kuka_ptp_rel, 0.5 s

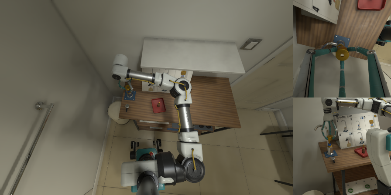R joints 107 6 -84 85 98 -98 -77, 605 113 156, -1 0 -100, -92 40 1, 38, tips 0 -25 198, 22 13 199, -22 13 199. Torso joints 246. Camera 157 -6 947, 41 -3 -91, -7 -100 0

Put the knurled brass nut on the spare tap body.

PTP_REL {A1 -2.52, A2 -0.03, A3 -1.74, A4 0.56, A5 -2.32, A6 2.30, A7 0.14}
GRIP(23.2)
